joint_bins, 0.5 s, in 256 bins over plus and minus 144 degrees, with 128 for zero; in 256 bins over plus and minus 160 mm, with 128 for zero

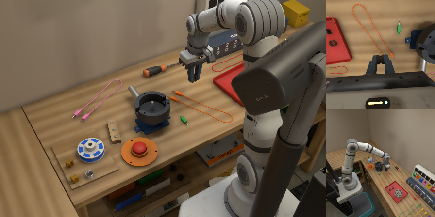R joints 13 18 110 0 51 -13, 522 -107 981, 0 1 -100, 0 100 1, 18. Torso joints 469. Base. Camera -334 593 1920, 59 -39 -71, -53 -84 2

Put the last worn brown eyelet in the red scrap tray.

140 137 121 128 127 116 0 128 128 128 128
